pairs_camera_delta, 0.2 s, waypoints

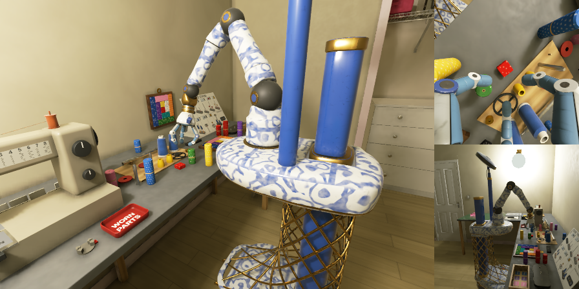R -164 -4 982, -17 98 11, -96 -19 21, 56, tips 0 -36 137, 32 18 138, -31 18 138. Base. Camera 437, -4 -94 -34

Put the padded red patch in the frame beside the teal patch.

position x=-6 y=+39 z=+3 rotation rx=-0.1 ry=-1.1 rz=-0.3 thumb thumb_x=+0 thumb_y=+0 thumb_z=+0 index index_x=+0 index_y=+0 index_z=+0 middle middle_x=+0 middle_y=+0 middle_z=+0 | base forward=+0 left=+0 turn_left=+0.0
